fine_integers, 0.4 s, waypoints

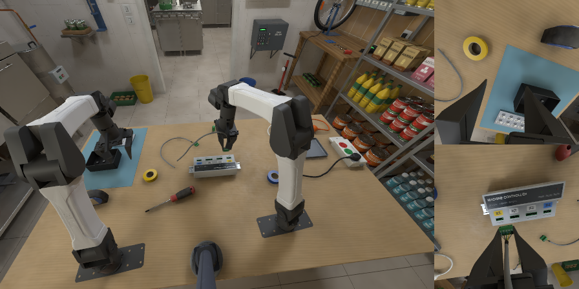R 358 -144 121, 3 5 -100, 5 100 5, 25. L 398 292 109, -3 0 -100, -4 100 0, 75. Camera -82 -16 644, 66 -13 -74, -20 -98 0
35773,-14445,12114,756,31118,717,2464,39803,29222,10867,687,-31150,-1,7500

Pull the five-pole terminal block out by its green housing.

39148,-22821,10975,7,26871,767,1458,39804,29217,10868,685,-31151,-1,7500
